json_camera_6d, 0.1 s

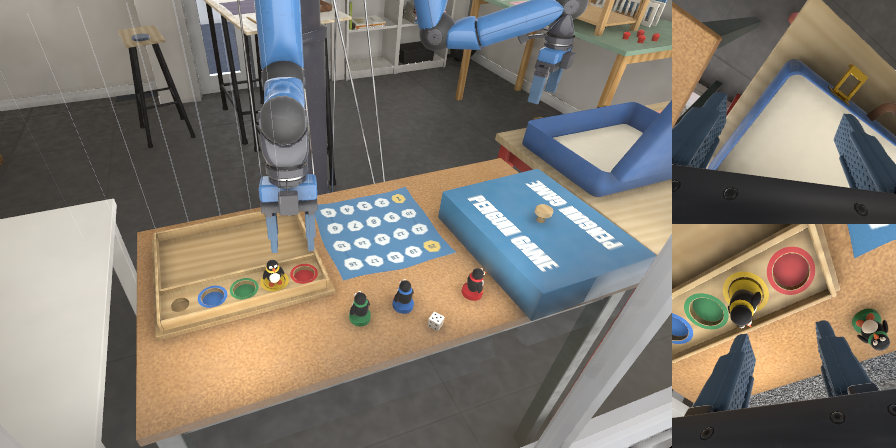R -78 34 791, 2 88 47, 100 -5 6, 54. L 565 -359 1191, 0 77 64, 70 -46 55, 94. Base. Camera 655, 0 -77 -64
{"right": {"position": [-0.078, 0.034, 0.791], "rotation": [-0.076, -0.468, 0.881, 0.997, -0.053, 0.058], "gripper": 0.054}, "left": {"position": [0.565, -0.359, 1.191], "rotation": [-0.714, -0.445, 0.541, 0.700, -0.458, 0.548], "gripper": 0.094}, "base": [0.000, 0.000, 0.000]}

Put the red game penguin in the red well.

{"right": {"position": [-0.028, 0.033, 0.789], "rotation": [-0.179, -0.459, 0.870, 0.983, -0.120, 0.138], "gripper": 0.061}, "left": {"position": [0.565, -0.358, 1.191], "rotation": [-0.714, -0.445, 0.541, 0.700, -0.457, 0.548], "gripper": 0.094}, "base": [0.000, 0.000, 0.000]}
